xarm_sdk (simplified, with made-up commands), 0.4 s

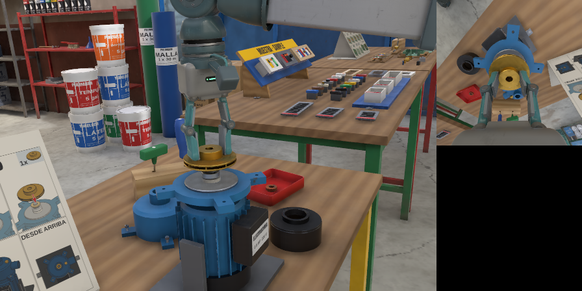R 820 167 249, 0 0 -100, 60 80 0, 40. Base. Camera 490 680 451, 50 -81 -31, -86 -51 -5
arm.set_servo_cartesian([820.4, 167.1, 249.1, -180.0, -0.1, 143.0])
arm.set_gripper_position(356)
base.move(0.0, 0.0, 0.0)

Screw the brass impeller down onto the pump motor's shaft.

arm.set_servo_cartesian([820.3, 168.0, 249.0, -180.0, -0.1, 80.8])
arm.set_gripper_position(270)
base.move(0.0, 0.1, 0.0)
